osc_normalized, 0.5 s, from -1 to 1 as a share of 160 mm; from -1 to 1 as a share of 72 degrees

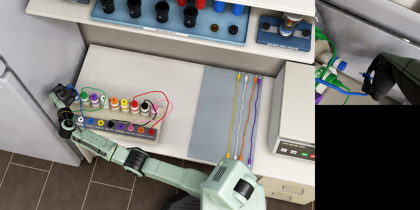R 591 712 977, 92 -29 -26, 30 95 -1, 0, tips 23 42 128, 25 68 131, 8 54 76, -13 52 67. Base. Camera -177 210 2530, 41 4 -91, 6 -100 -2

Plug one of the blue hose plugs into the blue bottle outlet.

[0.052, 0.001, -0.011, 0.000, 0.000, 0.000, 1.00, 0.000, 0.000, 0.000, 0.000, 0.000, 0.000, 0.000, 0.000, 0.000, 0.000, 0.000, 0.000, 0.000, 0.000, 0.000]
